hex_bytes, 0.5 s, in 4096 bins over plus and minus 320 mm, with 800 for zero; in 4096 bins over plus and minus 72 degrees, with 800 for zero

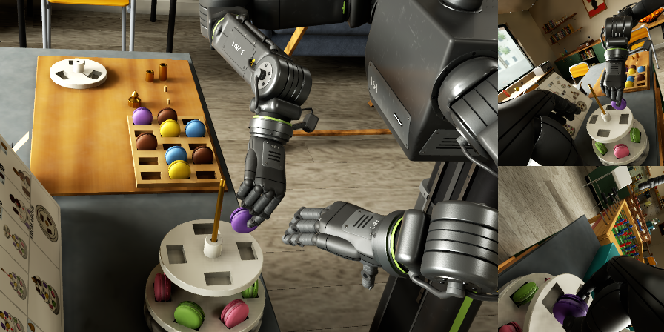R 91 622 771, -32 95 -4, 24 4 -97, 11, tips 13 22 104, 13 54 105, 5 38 54, -8 35 49, -18 35 44. L 174 506 573, -4 93 36, 78 25 -57, 81, tips 13 10 103, 18 -89 104, 3 -90 105, -11 -90 102, -24 -88 86. Base. Camera 804, 8 57 82, 99 -14 0

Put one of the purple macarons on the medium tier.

7389428B87E271883DFFF8008008008008008008008008008008008008008008007FF802800800800800000800800800800800800800800800800800800800800800800800800
